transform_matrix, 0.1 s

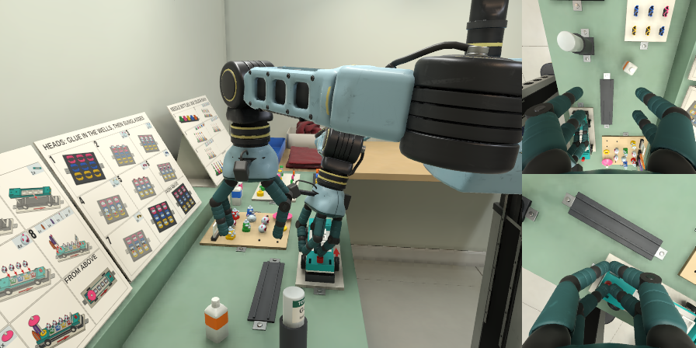R 360 99 84, 24 15 -96, 51 -86 -1, 0, tips 19 -6 131, 19 7 131, -19 6 131, -19 -7 131. L 453 259 201, 0 0 -100, 100 2 0, 69, tips 19 43 131, 19 -43 131, -19 -43 131, -19 43 131. Base. Camera 345 814 450, 16 -95 -28, -99 -16 -1
right matrix: 0.827 0.510 0.236 0.360 0.488 -0.860 0.151 0.099 0.280 -0.009 -0.960 0.084; gripper: 0.000; thumb: 0.019 -0.006 0.131; index: 0.019 0.007 0.131; middle: -0.019 0.006 0.131; ring: -0.019 -0.007 0.131
left matrix: -0.019 1.000 -0.001 0.453 1.000 0.019 -0.004 0.259 -0.004 -0.001 -1.000 0.201; gripper: 0.069; thumb: 0.019 0.043 0.131; index: 0.019 -0.043 0.131; middle: -0.019 -0.043 0.131; ring: -0.019 0.043 0.131
base: 0.000 0.000 0.000

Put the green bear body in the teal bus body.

right matrix: 0.845 0.473 0.251 0.379 0.450 -0.881 0.146 0.078 0.290 -0.010 -0.957 0.099; thumb: 0.019 -0.004 0.130; index: 0.019 0.002 0.129; middle: -0.019 0.002 0.129; ring: -0.019 -0.001 0.129
left matrix: -0.019 1.000 -0.001 0.453 1.000 0.019 -0.001 0.259 -0.001 -0.001 -1.000 0.201; gripper: 0.070; index: 0.019 -0.042 0.131
